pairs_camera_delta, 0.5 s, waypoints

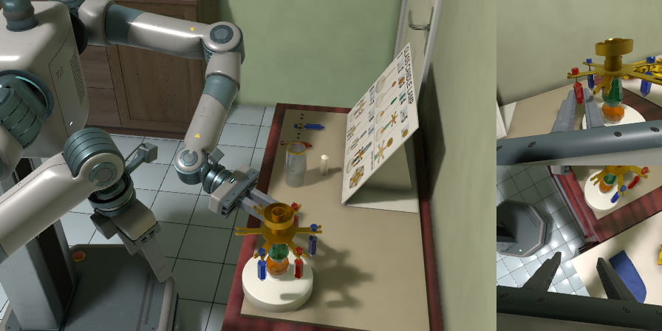R -174 163 986, 17 67 73, 69 45 -57, 75. L 88 121 1206, 84 47 -28, -52 54 -65, 17. Camera 988, -2 -78 -63

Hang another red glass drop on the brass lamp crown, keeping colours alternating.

R: position x=+0 y=+0 z=+0 rotation rx=-0.3 ry=+0.2 rz=-0.4 | L: position x=+0 y=+0 z=+0 grip=+15
